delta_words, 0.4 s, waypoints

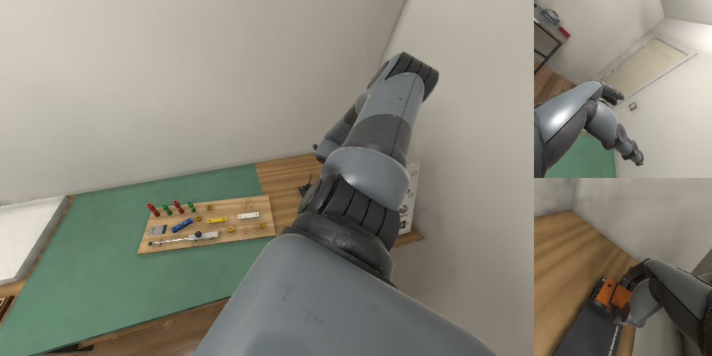R 321 628 564, -1 100 1, 98 1 21, 45, tips 17 17 123, 26 78 125, 6 79 124, -14 43 56. L -516 129 -70, -25 2 97, 96 -11 26, 96, tips 17 13 122, 29 -106 123, 6 -107 125, -18 -107 121. Base. Head -57 48. Camera 1548, 0 74 67, 100 0 0

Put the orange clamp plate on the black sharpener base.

R down 9 near 1 tipleft 1 close 15t503518497i499487498m500496499r500500500 L right 0 E501500
